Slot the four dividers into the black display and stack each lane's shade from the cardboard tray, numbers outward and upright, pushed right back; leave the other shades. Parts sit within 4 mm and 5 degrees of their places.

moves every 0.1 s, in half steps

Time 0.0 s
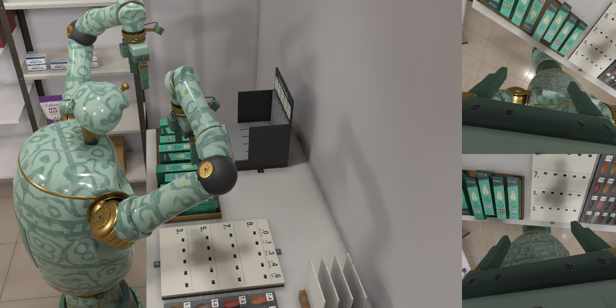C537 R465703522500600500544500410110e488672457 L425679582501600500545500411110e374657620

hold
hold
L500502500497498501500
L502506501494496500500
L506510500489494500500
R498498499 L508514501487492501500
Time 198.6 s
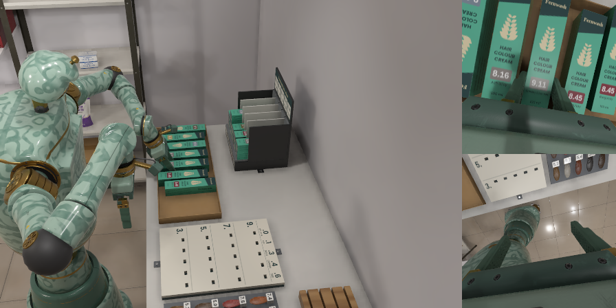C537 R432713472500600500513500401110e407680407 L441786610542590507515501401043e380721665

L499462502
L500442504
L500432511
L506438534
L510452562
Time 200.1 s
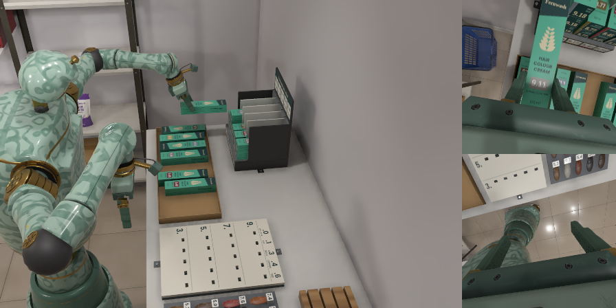C537 R432713472500600500513500401110e407680407 L459754666541591507515501401043e363705671

L561500509
L542498503
L522500500
hold
hold
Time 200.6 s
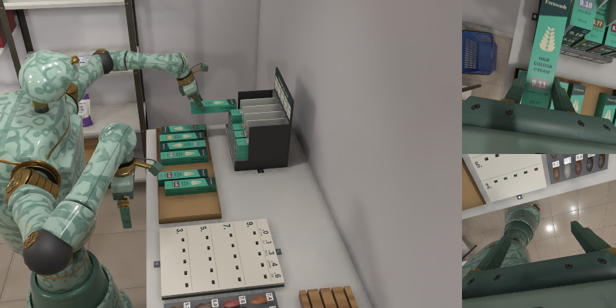C537 R432713472500600500513500401110e407680407 L467754668542591507515501401043e373706670

hold
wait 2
L504496500
L513496501
L523498502
L531498503
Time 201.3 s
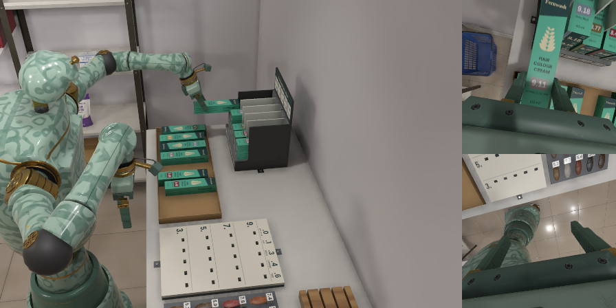C537 R432713472500600500513500401110e407680407 L470754668542591507515501401043e376706669

L541498505
L549498506
L557498507
L562500507
L554506506
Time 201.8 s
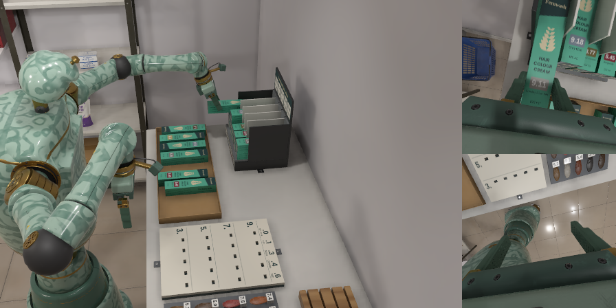C537 R432713472500600500513500401110e407680407 L485755670541591507515501401043e390708663

L543512506
L526514504
L512514502
L502508501
hold
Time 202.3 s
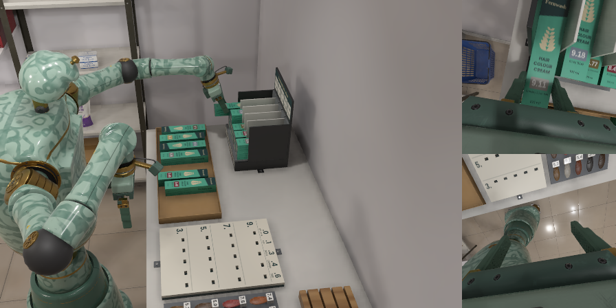C537 R432713472500600500513500401110e407680407 L490758671542591507515501401043e396710660

hold
L500500500500500500510
hold
L496498500
L482498497
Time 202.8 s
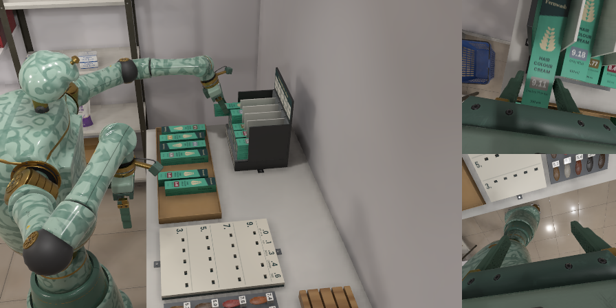C537 R432713472500600500513500401110e407680407 L490758671542591507515501401053e396710660

L465500495
L442502495501500498500
L428504493500500496500
L431506490501500492500
L446508485502500488500
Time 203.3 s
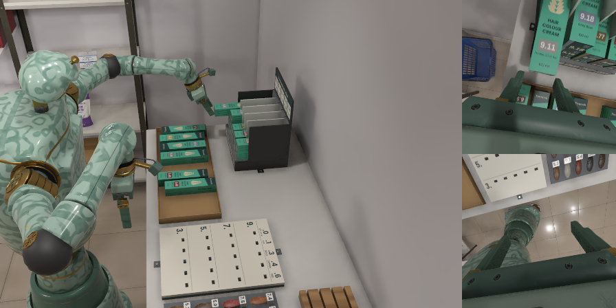C537 R431713472500600500513500401110e407680407 L474759668546588509515502401053e379710668

L472508472501502492500
L497504464
L522500472498500499500
L542500486e541500488
L556500500
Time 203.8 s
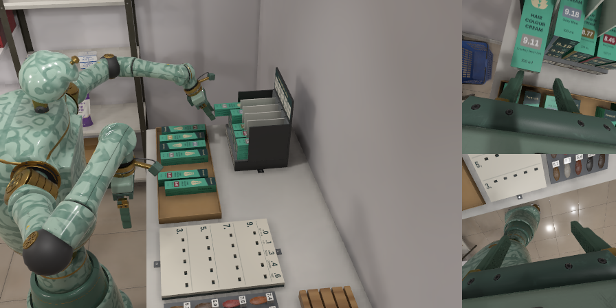C537 R432713472500600500513500401110e407680407 L479760662549587509515501401053e379710667

L560498506
L558498505
L554496506
L541496505
L526498506
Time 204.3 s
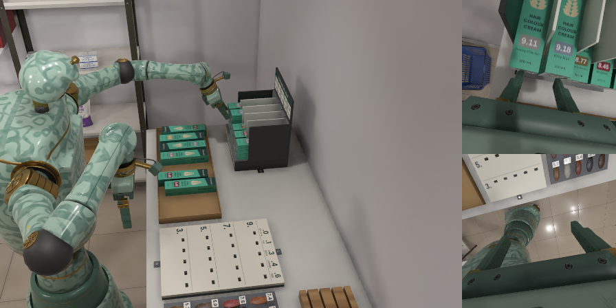C537 R432713471500600500513500401110e407680407 L492760664549587508515501401053e393711661

hold
L504498500
hold
hold
L490494498
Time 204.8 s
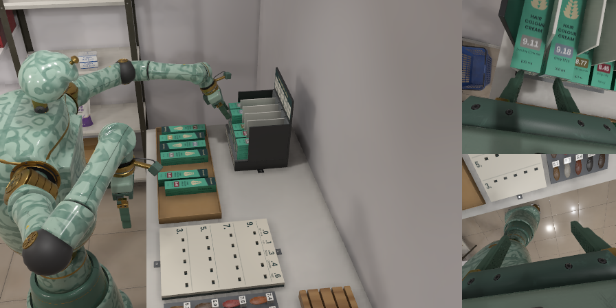C537 R431713471500600500513500401110e407680407 L492760664548587509515501401053e394712661

L472490495
L446492485
L428496470
L416508450499500504500
L411522431498500506500
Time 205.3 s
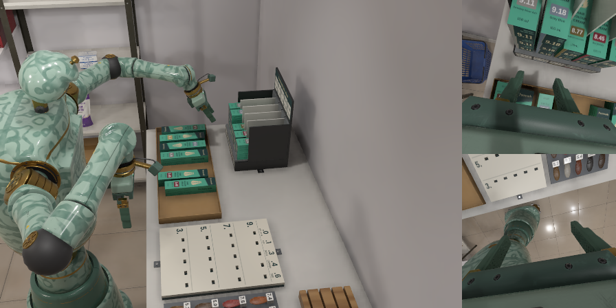C537 R431713472500600500513500401110e407680407 L478759657549587509515501401053e381710667

L404532422500500506500
L399534418499500508500
L398534415497500507500
L405532420498500506500
L416528429498500506500
